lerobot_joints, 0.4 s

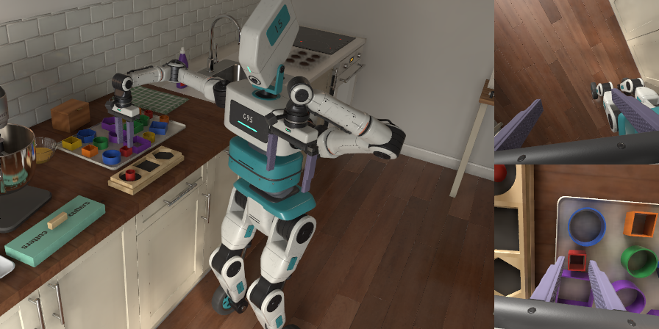R joints 75 89 -70 106 91 -95 1, 367 -481 63, 0 0 -100, 27 -96 0, 45. L joints 163 65 -124 105 -54 115 -141, 320 361 311, 0 0 -100, 0 -100 0, 128. Torso joints 379. Base. Camera 1234 1130 1017, -61 -62 -50, -74 66 8
{"right_j1.pos": 75.4, "right_j2.pos": 88.8, "right_j3.pos": -69.9, "right_j4.pos": 106.1, "right_j5.pos": 91.3, "right_j6.pos": -95.4, "right_j7.pos": 1.4, "right_grip.pos": 35, "left_j1.pos": 163.1, "left_j2.pos": 65.0, "left_j3.pos": -124.4, "left_j4.pos": 104.8, "left_j5.pos": -54.0, "left_j6.pos": 115.4, "left_j7.pos": -141.0, "left_grip.pos": 100, "t1.pos": 378.8, "forward.pos": 0.0, "left.pos": 0.0, "turn_left.pos": 0.0}

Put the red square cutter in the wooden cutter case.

{"right_j1.pos": 74.0, "right_j2.pos": 89.5, "right_j3.pos": -70.8, "right_j4.pos": 106.3, "right_j5.pos": 90.8, "right_j6.pos": -93.1, "right_j7.pos": -3.4, "right_grip.pos": 35, "left_j1.pos": 163.1, "left_j2.pos": 65.0, "left_j3.pos": -124.4, "left_j4.pos": 104.7, "left_j5.pos": -54.0, "left_j6.pos": 115.4, "left_j7.pos": -141.0, "left_grip.pos": 100, "t1.pos": 378.7, "forward.pos": 0.0, "left.pos": 0.0, "turn_left.pos": 0.0}
